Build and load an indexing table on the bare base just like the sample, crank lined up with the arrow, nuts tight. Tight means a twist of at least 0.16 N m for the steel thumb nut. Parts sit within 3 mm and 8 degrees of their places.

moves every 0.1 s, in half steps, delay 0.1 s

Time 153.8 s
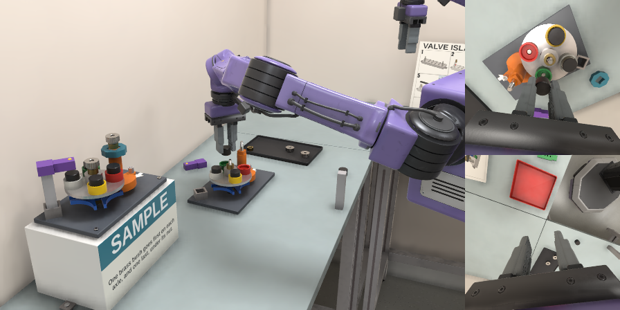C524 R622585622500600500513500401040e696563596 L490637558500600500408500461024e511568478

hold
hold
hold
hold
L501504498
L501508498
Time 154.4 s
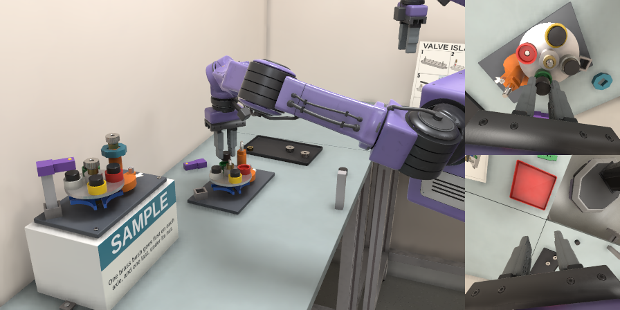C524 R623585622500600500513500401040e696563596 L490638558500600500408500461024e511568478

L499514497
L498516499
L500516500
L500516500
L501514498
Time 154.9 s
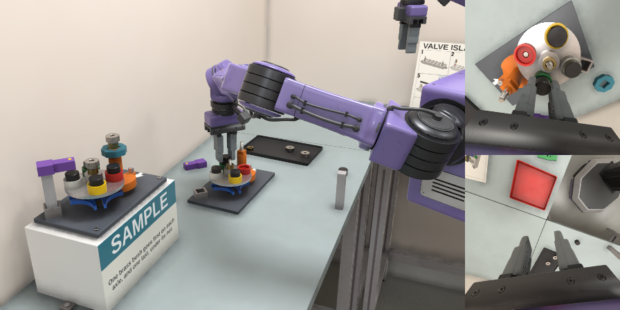C524 R622585622500600500513500401040e696563596 L490641558500600500408500460024e511569478

L501514498
hold
hold
hold
hold
L500500500498498499510
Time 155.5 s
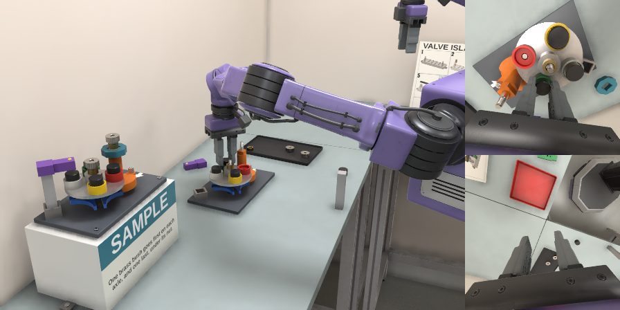C524 R623585622500600500513500401040e696563596 L490643557500600500408500461024e511570478

L500500500498498499508
hold
L500500500500500500500
L500490500
L500474500
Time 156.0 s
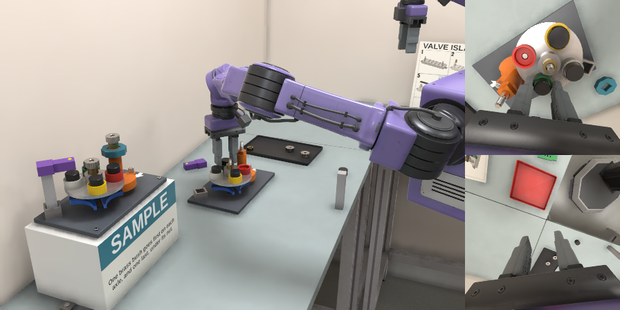C524 R623585622500600500513500401040e696563596 L490643557500600500408500460032e511570478

L504446501
L510420503500498500500e506470494
L533412509500492500500
L570428517500484500500
L608458525500474500500
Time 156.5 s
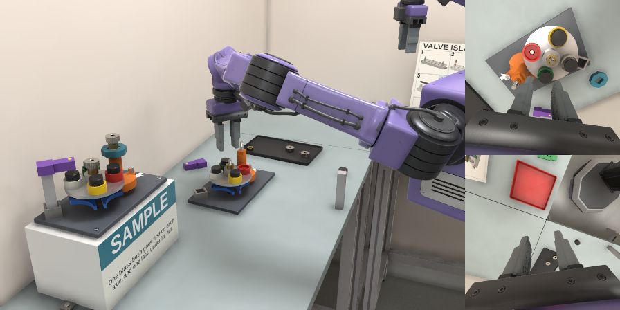C524 R622585621500600500513500401040e696563596 L494630559500600500410500457032e512564478

L637488532500468500500e527460521
L651510535498464499508e531468533
L654528536498462499500e536476545
L655540534499462497500e539480553
L655548534501462498500e546484559
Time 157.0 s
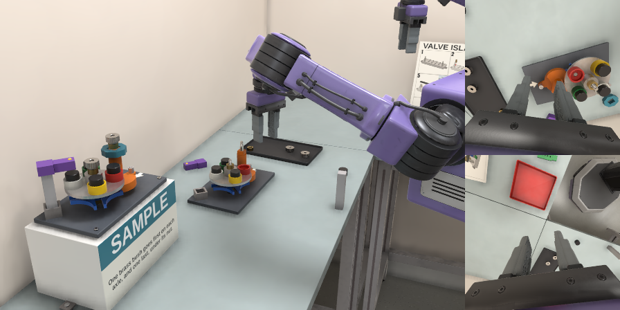C524 R623585622500600500513500401040e696563596 L522631566500600499423499436040e519557484

L655550534501464498500e552488566
L654552536500464500500e559492570
L654552536500464500500e566498574
L654552536501462498500e574502575
L647554533501464498500e578508572
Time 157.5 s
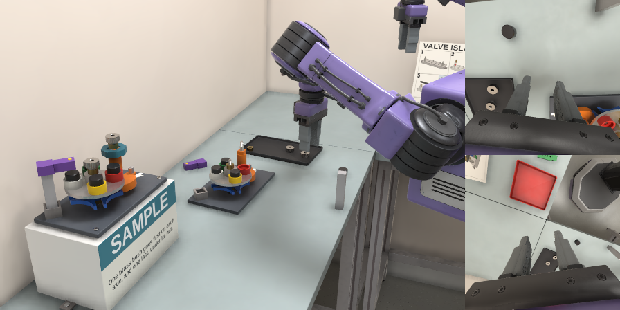C524 R623585622500600500513500401040e696563596 L553641573500600499441499419040e531555499

L633554531503468499500e575514567
L604554524502476501500
L566550515503484499500
L533540509
L512526502
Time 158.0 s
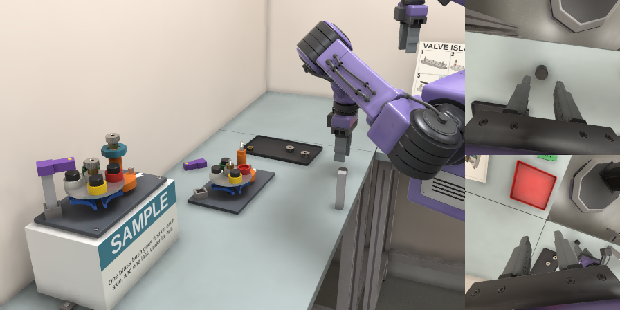C524 R623585622500600500513500401040e696563596 L572652578500600499455499410040e542559509

hold
L500504500500500500500
hold
hold
L500514500500492500500
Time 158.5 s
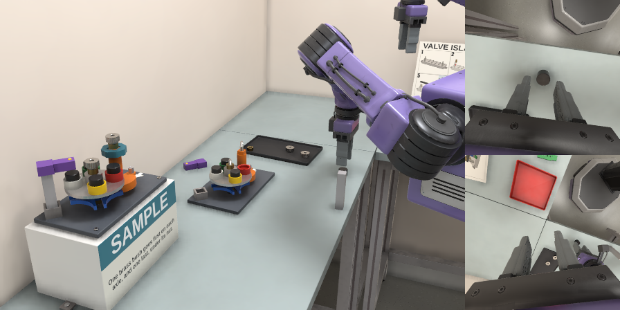C524 R623585622500600500513500401040e696563596 L573653578500600499456500410040e543559510

L499530497502484501500
L499544496502484501500
L501546498
L501534498
L500518500500498500500
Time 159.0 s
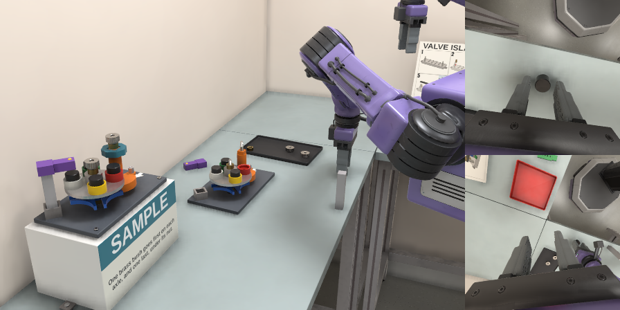C524 R623585622500600500513500401040e696563596 L573660577500600500463500407040e544562511

hold
L500500500500500500475
hold
hold
L500500500
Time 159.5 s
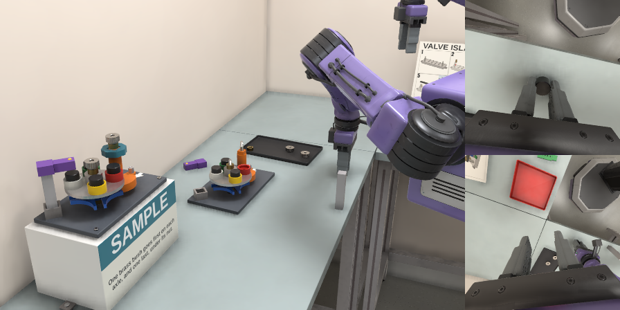C524 R623585622500600500513500401040e696563596 L573661577500600500463500407024e544562512

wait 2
L497484497e494494494
L491468495500498500500e487486487
L466452487500490500500e475472473
L436444477500484500500e461462458
L402446466500476500500e447458443
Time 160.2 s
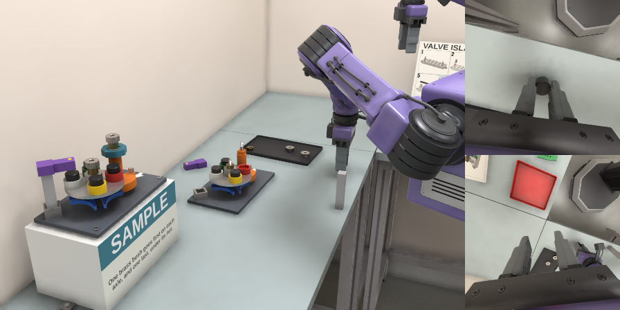C524 R623585622500600500513500401040e696563596 L569655576500600500467500406024e541558508

L377448458500470500500e440458432
L364452451498466499500e438464425
L359452448498464499500e441468422
L359454448498464499500e445474423
L359454448497464501500e452478423
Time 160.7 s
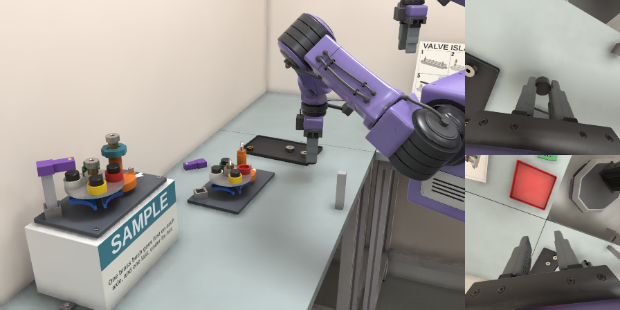C524 R623585622500600500513500401040e696563596 L543645567500600501488501401024e529551493

L357454447497466501500e457484427
L357454447499466502500e460488428
L359454449500466500500e465492434
L364458451500466500500e471496442
L382474457500470500500e476502456
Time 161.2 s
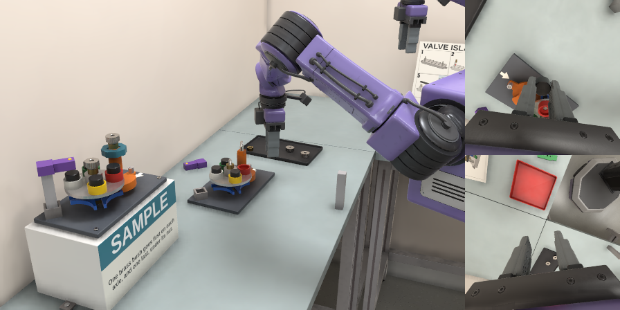C524 R622585622500600500513500401040e696563596 L515636557500600500512500401024e521548479

L402494464499476502500e480510470
L436514477499484502500
L465526486
L485524495
hold
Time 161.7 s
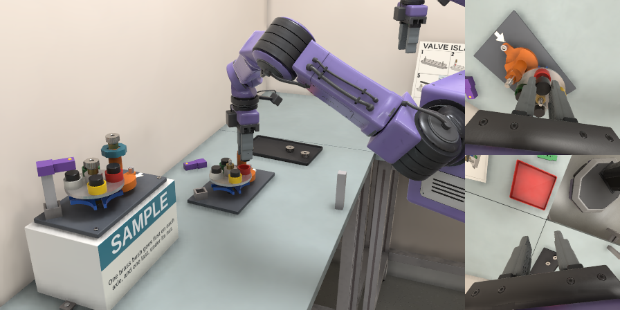C524 R622585622500600500513500401040e696563596 L502638552500600500523500403024e518551475

hold
L500502500
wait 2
L500502500
L500506500
L500508500499500497500
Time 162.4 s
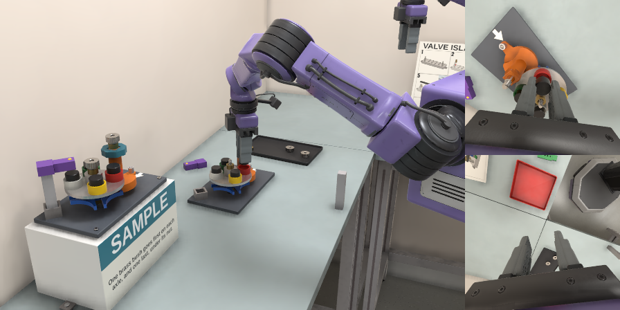C524 R623585622500600500513500401040e696563596 L502639552500600500523500403024e518551476

L500510500
L500512500
L500514500
L500514500
L500512500
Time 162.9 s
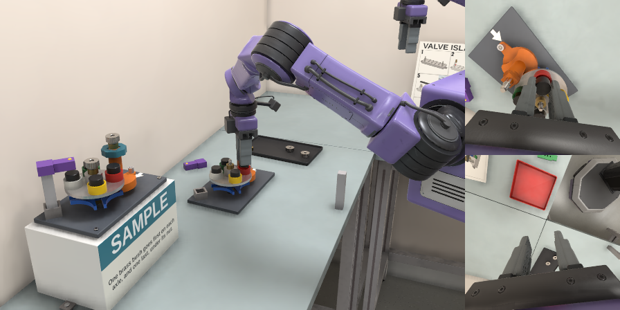C524 R622585622500600500513500401040e696563596 L502641552501600500523499403024e517552477

L500512500
L500512500
hold
L500506500
hold
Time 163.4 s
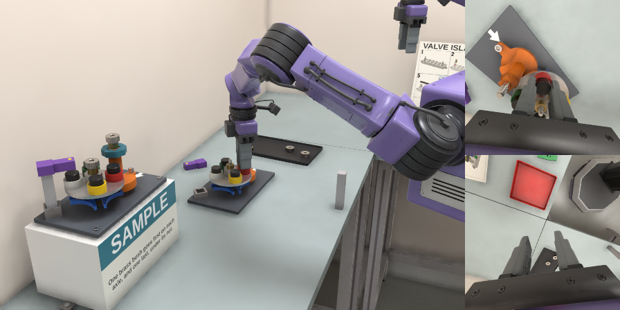C524 R623585622500600500513500401040e696563596 L502643552501600500523499403024e517553477

hold
L501502498500500500510
L501500498500500500508
L500498500
L500482500
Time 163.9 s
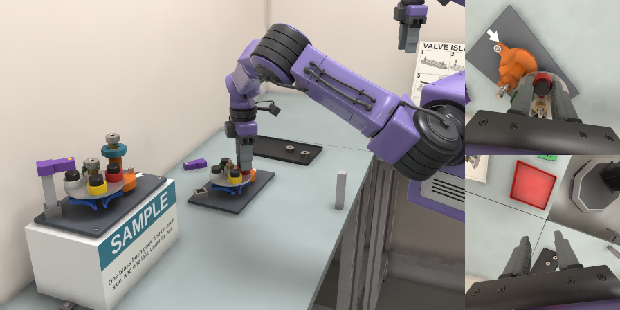C524 R622585622500600500513500401040e696563596 L502643552501600500523500403032e517553477

L503464499502500501500
L516442495502504501500e506472477
L536430487502508501500e509462467
L571440475500520500500e511458459
L607458463500528500500e516456457
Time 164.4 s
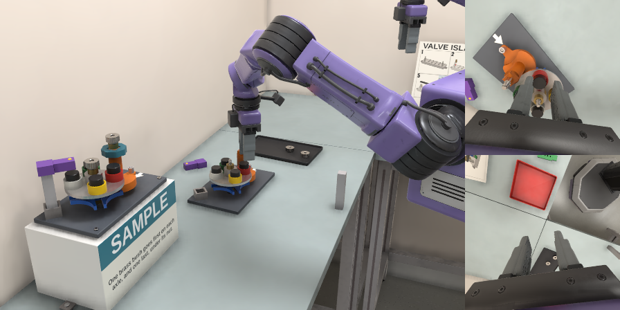C524 R622585622500600500513500401040e696563596 L506633550500600501519501402032e519547473

L631476453498536499500e518458458
L645486449498540499500e521460463
L648490446498542499500e521462469
L651492444498542499500e523466476
L651492444500540500500e525468483
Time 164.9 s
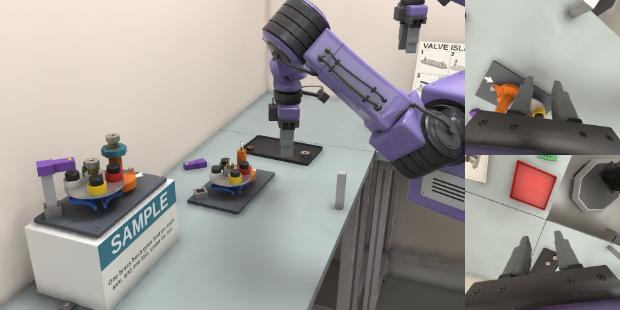C524 R623585622500600500513500401040e696563596 L534630541500600500493500400032e523539465

L648494446500540500500e526470492
L634500451500536500500e525474502
L615508458498532499500e522482511
L580522469498522499500
L546530481499514497500
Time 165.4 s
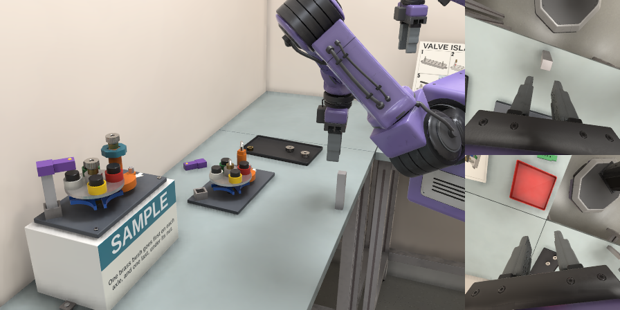C524 R623585622500600500513500401040e696563596 L559630532499600500470500405032e528534465

L521526492
hold
hold
hold
hold
L498512499500502500500
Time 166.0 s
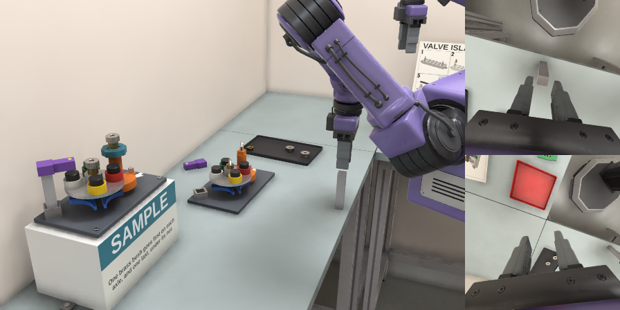C524 R623585622500600500513500401040e696563596 L562633531500600500467500406032e528535467

L496526499500504500500
L496542499
L498550499
L500548500500502500500e493518529
L500540500
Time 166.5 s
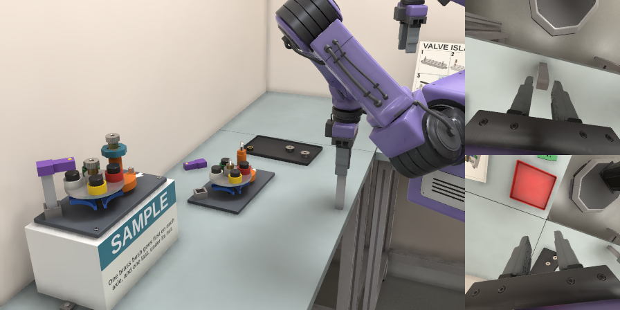C524 R622585622500600500513500401040e696563596 L561640531500600500465500406032e527537472

L501526498
hold
hold
L500500500500500500477
L500500500
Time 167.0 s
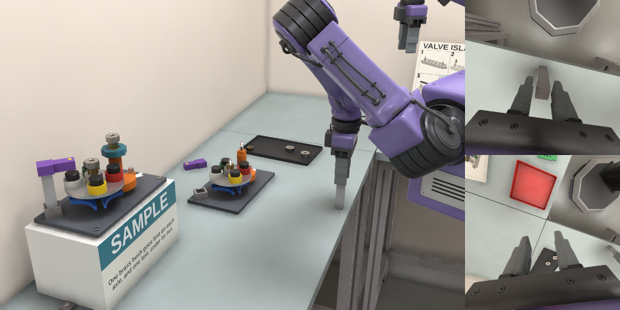C524 R623585622500600500513500401040e696563596 L561644531500600500465500406032e526538473

hold
hold
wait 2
L496484501
L487466502500498500500
L460448506500490500500
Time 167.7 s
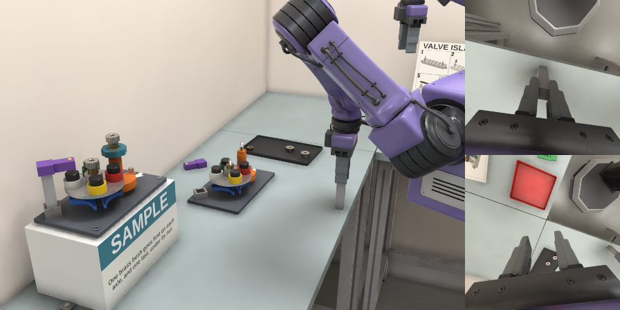C524 R623585622500600500513500401040e696563596 L561643531500600500465500406019e526538472

L427440510500482500500e483498444
L392440515500476500500e476506438
L368442518500470500500e476512439
L353442519499468502500e479512449
L348442520499466502500e483512461
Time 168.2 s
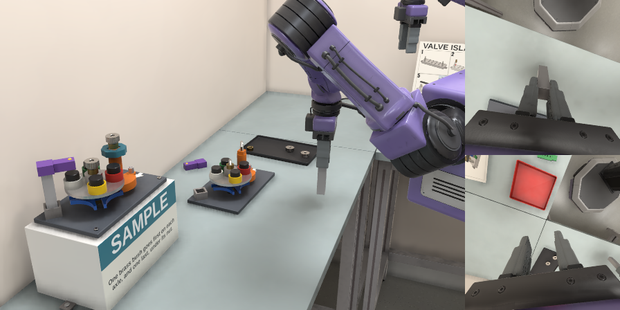C524 R622585622500600500513500401040e696563596 L544632533500600500478500402019e522539460

L346442519499466502500e485512474
L346444519499466502500e489512488
L344450520500466500500e489514501
L341456522499466502500e489516515
L339464521499464502500e486522529
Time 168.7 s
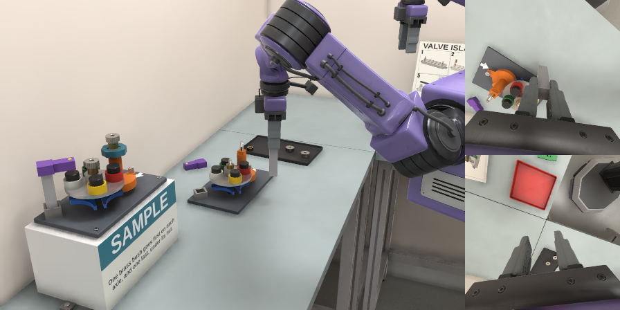C524 R623585622500600500513500401040e696563596 L513621537501600500502500400019e520541458

L339472521499464502500
L343482522499464502500
L350492520501466503500
L379518517501474503500
L412544511501480503500
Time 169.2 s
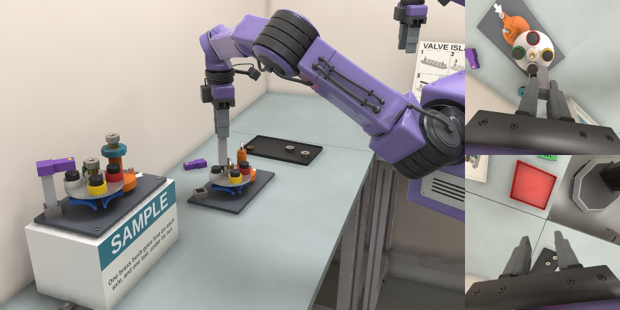C524 R622585622500600500513500401040e696563596 L482617541501600499525499403019e517548468

L449568507e482544528
L473580504e482540515
L491576503e484534510
L497562501
L500538500
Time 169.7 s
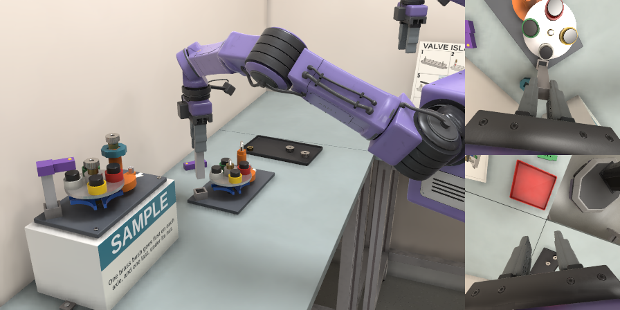C524 R622585622500600500513500401040e696563596 L473630542500600500532500405019e514555472

hold
hold
hold
hold
L500502500
L500506500
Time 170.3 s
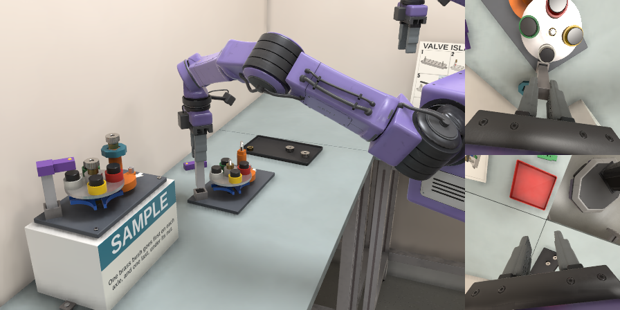C524 R622585622500600500513500401040e696563596 L473633542500600500532500405019e513556472

L501510498
L503514499
L503514499
L500514500
L500514500
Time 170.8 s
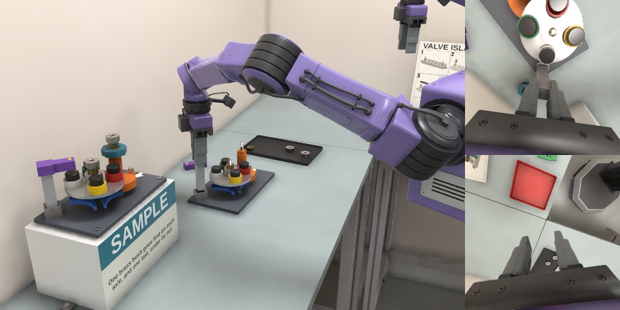C524 R622585622500600500513500401040e696563596 L474635542500600500532500405019e513557472

L500514500
L502514501
L500514500
L500514500501500498500
L500514500
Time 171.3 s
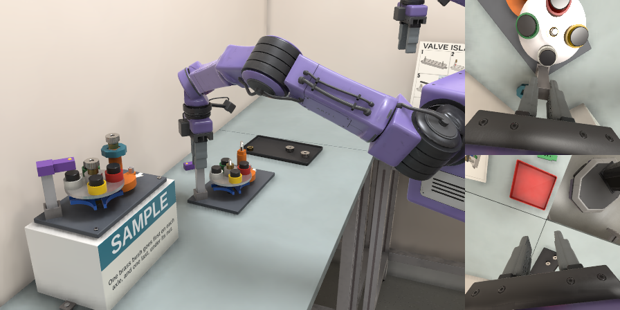C524 R622585622500600500513500401040e696563596 L473639542500600500532500405019e513558473

L502512501
L502512501
L502510501
hold
hold
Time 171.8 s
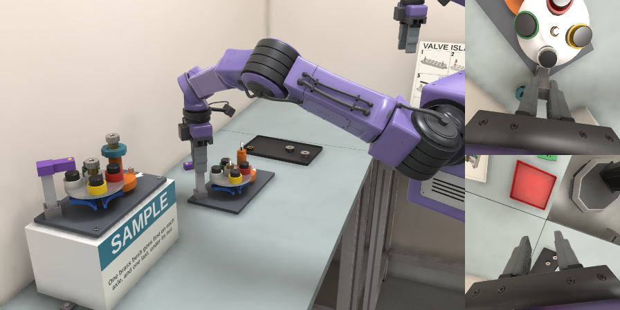C524 R622585622500600500513500401040e696563596 L473641542500600500532500405019e513559473

hold
L502502501500500500510
hold
L500502500
hold
L501492498
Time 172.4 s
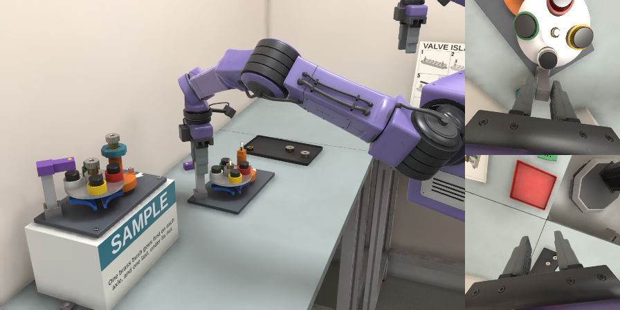C524 R623585622500600500513500401040e696563596 L474641542500600500532500405029e513559473

L501476498
L510454503500502500500
L525434508500506500500e511470487
L557432519500512500500e514462488
L593446531500522500500e520460492
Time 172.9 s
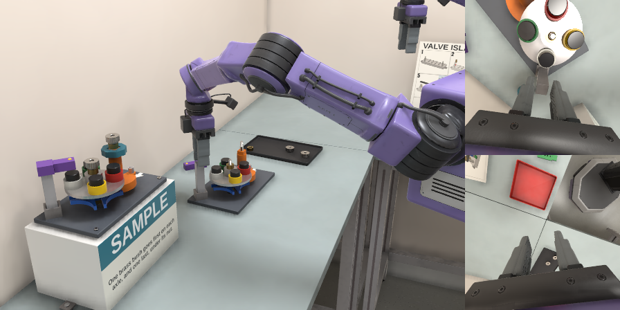C524 R622585622500600500513500401040e696563596 L477633543500600500529500404029e514555472

L622464540500528500511e524458504
L640476548500532500500e529462514
L646480550500532500500e531464521
L650484549501534498500e533470528
L643484547501532498500e534474532
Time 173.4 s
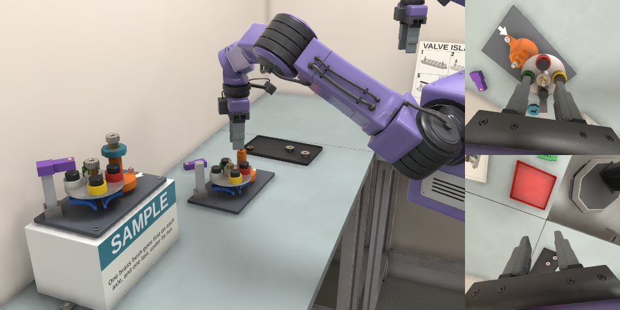C524 R623585622500600500513500401040e696563596 L503627553499600500509500400040e520547474

L631486543501530498500e533478534
L608488536501524498500e527484532
L582492527498518499500e521488526
L554496516500512500500e513494517
L529498507e508498509
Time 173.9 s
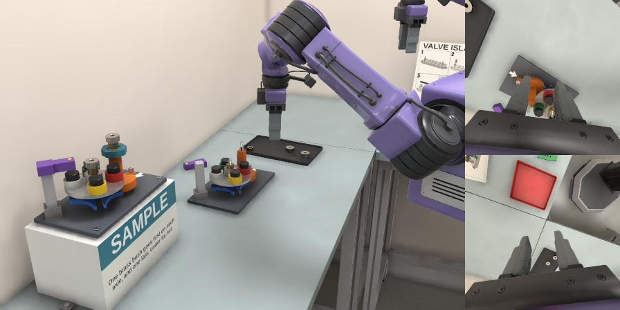C524 R623585622500600500513500401040e696563596 L524625560500600500493500400040e525543480

L511500504501504498500e503500503
Le501500503
hold
hold
B501500500
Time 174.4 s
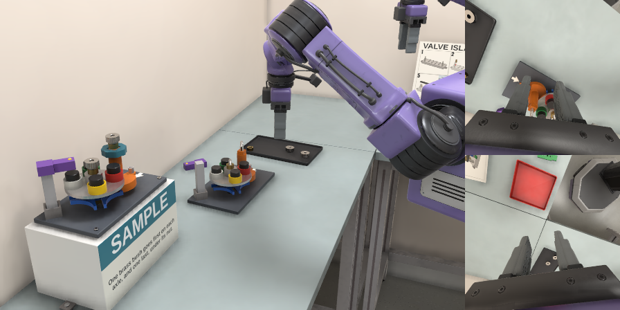C524 R622585622500600500513500401040e696563596 L525625560500600500491500400040e525543480

B508500500
B522500500
B537500500
B549500500
B556500500
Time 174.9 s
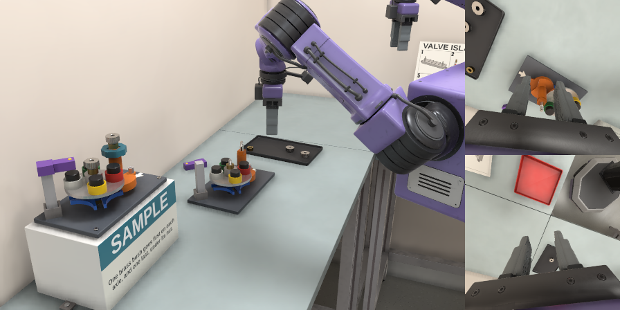C524 R614585631499600500513500401040e687563607 L516625570500600501491501400040e516543491

B558500501
B553500501
B544500500
L504496495 B530500500
B515500500
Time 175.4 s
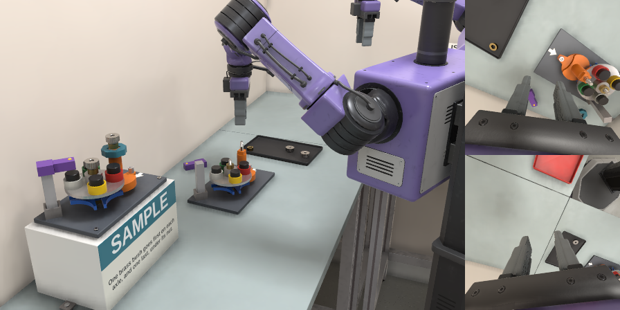C524 R595586651500600500513500401040e670563625 L498625590501600500491500400040e499543509

hold
hold
hold
hold
hold
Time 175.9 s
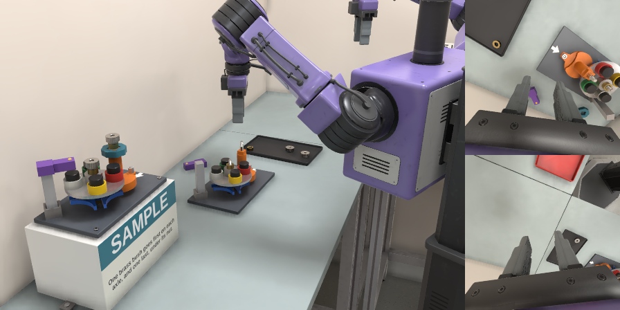C524 R596585651500600500513500401040e669563626 L499625589500600500491500400040e499543510

hold
hold
L516504503500504500500
L530514510500508500500
L556528521500514500500
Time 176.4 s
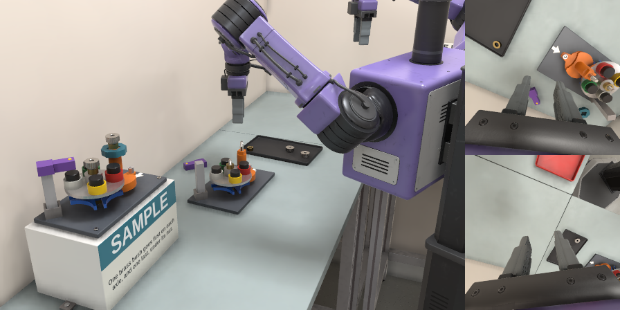C524 R596585651500600500513500401040e669563626 L500625590501600500490500401040e499543511

L581538529500518500500
L606546535500524500500e528514556
L624554540500528500500e535520566
L631558543500530500500e541526573
L635560544502530501500e550530578
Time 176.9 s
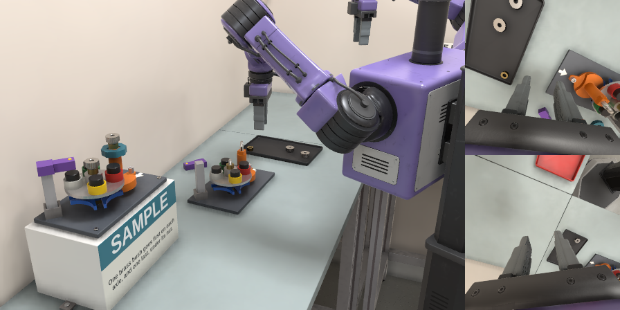C524 R596585651500600500513500401040e669563626 L520635597500600500474500403040e505546522

L637560545502530501500e557534578
L635560544502530501500e561538577
L622560540501528498500e559542570
L603560534501524498500e552546561
L570556523
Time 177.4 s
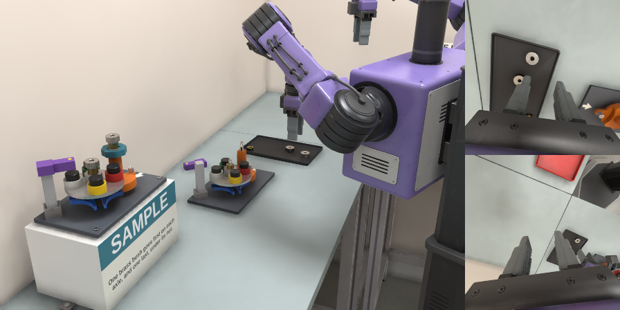C524 R596585651500600500513500401040e669563626 L545647606500600499455499410040e516554537

L540548513
L515532505502504501500
L504516501
hold
hold
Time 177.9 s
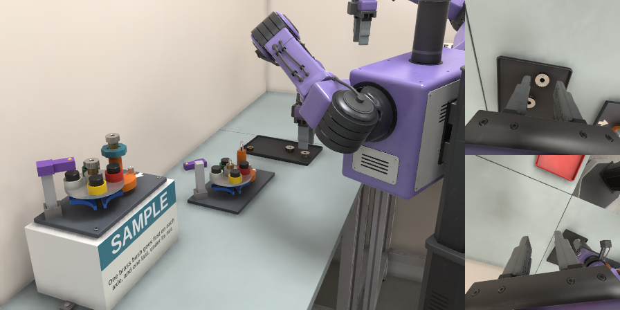C524 R596585651500600500513500401040e669563626 L550653607500600500452500412040e520558540

L499518502
L497536501501498498500
L497550501
L497550501
L500536500
hold
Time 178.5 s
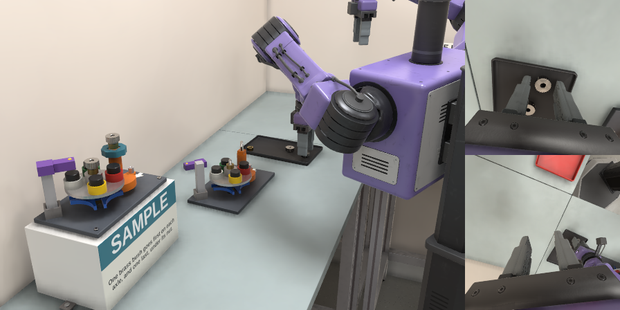C524 R596585651500600500513500401040e669563626 L550660608500600500453500412040e520562543

hold
L498502499500500500475
L498500499
hold
hold
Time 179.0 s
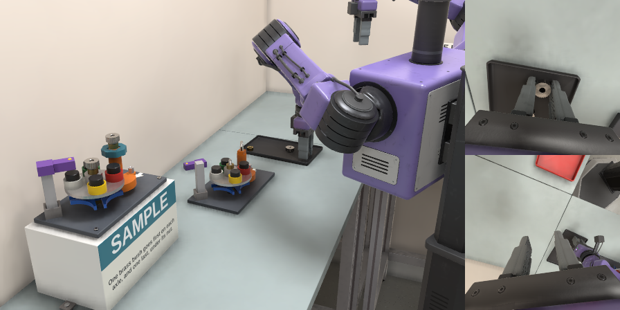C524 R596585651500600500513500401040e669563626 L550662608501600500453500412026e520562543

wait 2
L499482497e494492494
L494462494500498500500e488478486
L475438475500490500500e475454467
L453424451500480500500e462432443
L426420423500470500500e448418420
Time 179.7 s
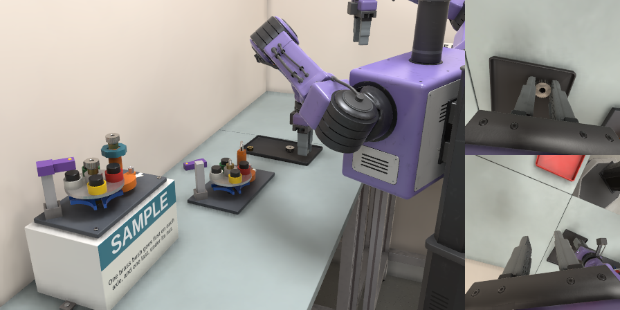C524 R596585651500600500513500401040e669563626 L548656606500600500455500411026e517556538

L409420405500464500500e443414399
L398424393498458499500e443418386
L393426389497456501500e446426375
L394428387497454501500e453436369
L392428387497456501500
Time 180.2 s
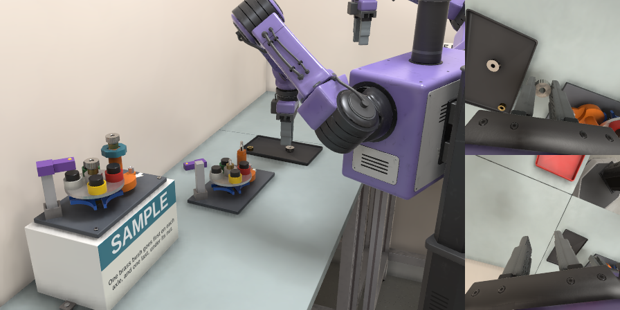C524 R596585651500600500513500401040e669563626 L529640587500600501479501402026e506540516

L393432385498456499500
L391438384498454499500e473466357
L387452381498452499500e477480358
L387470381498452499500e479494365
L395494390498456499500e483504385
